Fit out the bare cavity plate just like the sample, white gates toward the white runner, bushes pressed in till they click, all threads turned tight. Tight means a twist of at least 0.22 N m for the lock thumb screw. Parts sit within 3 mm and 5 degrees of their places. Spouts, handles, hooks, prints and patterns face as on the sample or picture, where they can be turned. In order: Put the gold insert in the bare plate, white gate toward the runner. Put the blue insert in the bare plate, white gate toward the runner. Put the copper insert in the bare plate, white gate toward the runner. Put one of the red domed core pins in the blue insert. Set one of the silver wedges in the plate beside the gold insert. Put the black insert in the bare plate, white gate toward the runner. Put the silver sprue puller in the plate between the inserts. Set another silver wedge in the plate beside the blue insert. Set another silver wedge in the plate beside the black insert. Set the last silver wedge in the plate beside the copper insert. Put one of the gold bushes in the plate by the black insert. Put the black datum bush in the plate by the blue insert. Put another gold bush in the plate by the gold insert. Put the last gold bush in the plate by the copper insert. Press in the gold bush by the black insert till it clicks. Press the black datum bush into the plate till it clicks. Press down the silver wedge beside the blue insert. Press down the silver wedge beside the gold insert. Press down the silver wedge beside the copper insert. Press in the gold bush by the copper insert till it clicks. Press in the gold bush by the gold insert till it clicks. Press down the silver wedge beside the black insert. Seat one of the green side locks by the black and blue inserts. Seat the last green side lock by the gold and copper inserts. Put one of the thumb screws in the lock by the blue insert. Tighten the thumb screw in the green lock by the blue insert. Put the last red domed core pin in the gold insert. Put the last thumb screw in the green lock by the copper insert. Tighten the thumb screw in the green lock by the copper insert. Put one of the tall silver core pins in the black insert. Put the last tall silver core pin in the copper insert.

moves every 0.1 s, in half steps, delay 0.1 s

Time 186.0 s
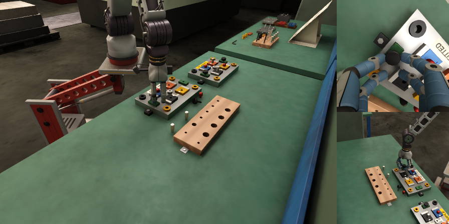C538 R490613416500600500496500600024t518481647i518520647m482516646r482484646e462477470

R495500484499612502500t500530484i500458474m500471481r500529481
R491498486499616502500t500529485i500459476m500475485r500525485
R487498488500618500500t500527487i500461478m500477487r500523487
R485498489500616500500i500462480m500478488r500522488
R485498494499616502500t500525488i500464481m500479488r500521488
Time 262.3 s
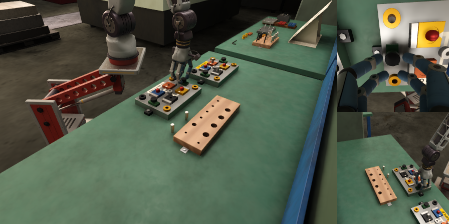C538 R515614461500600500447500415037t518474647i518526647m482519645r482482645e474472492

R496500482500384500500t500501500i500499500m500505501r500495501
R501500481501384498500
R505500484501384498500
R509500484500384500500
R511500485500384500500
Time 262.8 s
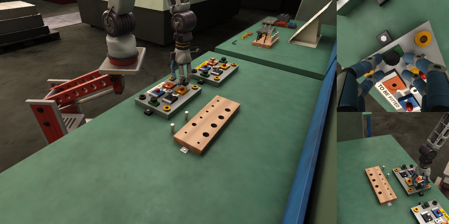C538 R515614457501600500549500413036t518474647i518526647m482525646r482475646e473472490

R514500488500384500500
R516500492500384500500
R517500497500382500500
R517500500501384498500
R518500503501384498500
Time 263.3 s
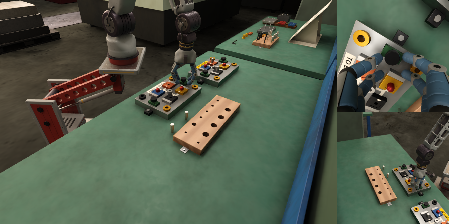C538 R519613455500600500600500503035t518475647i518526647m482525646r482475646e475474489

R517502507500384500500
R515500511500384500500
R513500512500384500500
R509500514501384498500
R505500516501384498500
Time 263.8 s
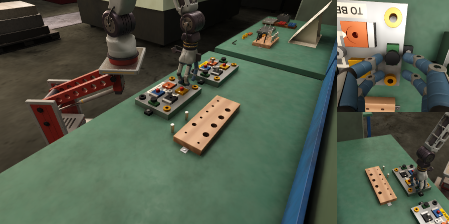C538 R523614457500600500545500589035t518475647i518526647m482525646r482475646e478474489

R500498517500384500500
R497500518500384500500
R495500516501392498500
R496500509501432498500
R498500503500474500500
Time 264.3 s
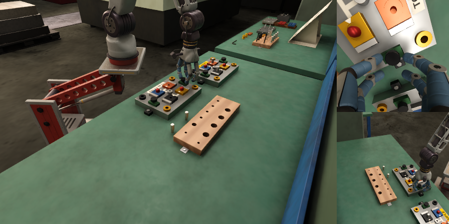C538 R522613461500600500448500585035t518475647i518526647m482525646r482475646e477473492

hold
hold
R501500498500502500500t500503500i500498500m500499501r500501501
R501500498500504500500t500506500i500495500m500496501r500504501
R501500498500508500500t500509500i500492500m500492500r500508500
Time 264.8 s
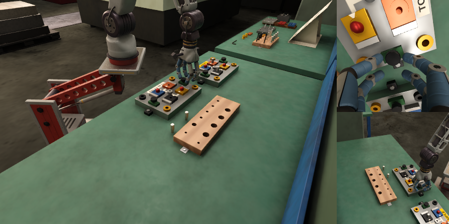C538 R522614461500600500444500583031t518477647i518524647m482524647r482476647e477473492

R501500498500512500500t500506500i500489500m500494500r500510500
R502500497500528500500t500501500i500499500m500494500r500506500
R503502492500548500500m500495500r500505500
R504502488500576500500t500518493i500477490m500479491r500520491
R503500485499600502500t500532483i500457475m500462476r500537476
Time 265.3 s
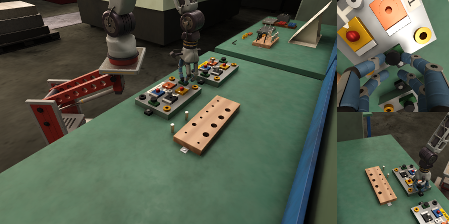C538 R523614460500600500470500595025t518481647i518522647m482515647r482486647e478474491

R499500484499612502500t501539476i500448463m500458466r500542466
R496500482500614500500t501536478i500452467m500467475r500533475
R492498484500616500500t501534480i500454470m500470478r500530478
R489498487499616502500t500533481i500455471m500471480r500529480
R487498491499614502500
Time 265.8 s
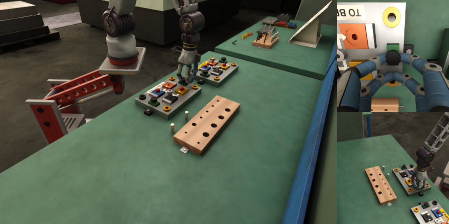C538 R522614456500600500567500574020t519483646i518519646m482505641r482496641e478474489

R486498492500614500500i500455472
R485498497500616500500
R486498499499616502500
R485498504499616502500
R486498505498612499500
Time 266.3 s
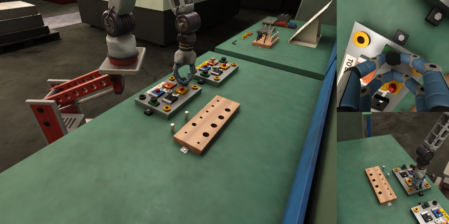C538 R517614455500600500598500478020t518483646i518519646m482505641r482496641e476474488

R491498506500590500500
R495498506500566500500
R496498505500554500500
R499498504500552500500
R499498504500552500500
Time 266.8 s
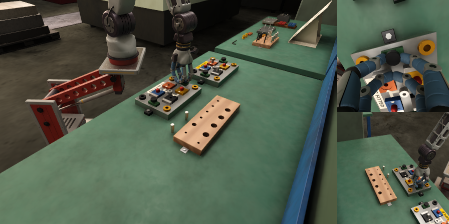C538 R515614456500600500560500420020t518483646i518519646m482505641r482496641e474473489

R499498504500552500500t500532482i500456473m500472481r500528481
R501498506498552499500
R501498506498548499500
R500498503500538500500
R502498501500526500500
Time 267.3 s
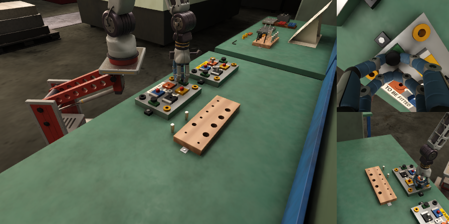C538 R514614458500600500518500402020t517483646i518519646m482505641r482496641e473472490

R502498501500518500500
R502498501500516500500t501533481i500456472m500471480r500529480
R502498501500516500500
R502498501500518500500
R502498501498518499500
